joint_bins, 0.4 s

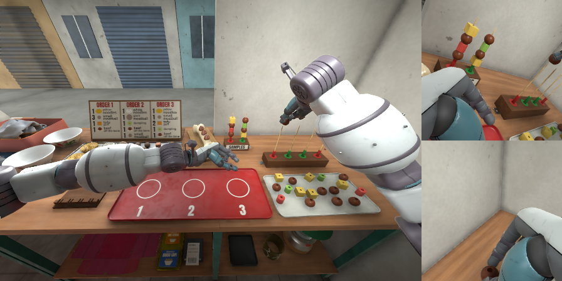R joints 92 34 -38 112 24 -114 102, 820 -205 258, 44 26 -86, 51 -86 0, 7, tips 21 39 153, 23 78 155, 9 56 78. L joints 94 56 -78 120 49 -22 100, 681 -5 106, -7 -89 -44, -100 6 3, 16, tips 21 -32 153, 23 -83 155, 8 -54 92. Torso joints 380. Base. Head 10 34. Camera 241 15 508, 82 14 -56, 17 -98 0

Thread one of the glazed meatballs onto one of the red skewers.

122 128 126 127 124 133 129 0 128 128 128 128 128 128 128 128 128 128 128 128 128 128 128 128 34 128 128 128 128 128 128 128 128 128 128 128 128 128 128 128
